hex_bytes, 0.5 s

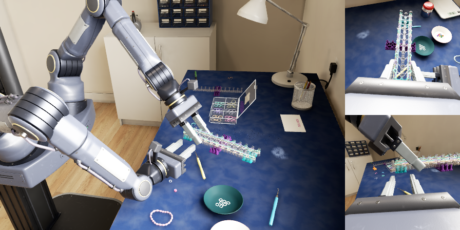R 4 565 770, 62 2 78, 78 1 -62, 38. L 56 532 771, 54 74 -40, -60 0 -80, 41. Camera 662, -3 50 86, 100 6 0

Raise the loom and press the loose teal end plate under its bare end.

7F686A76066A72386578B77B421A519AF80D625B88
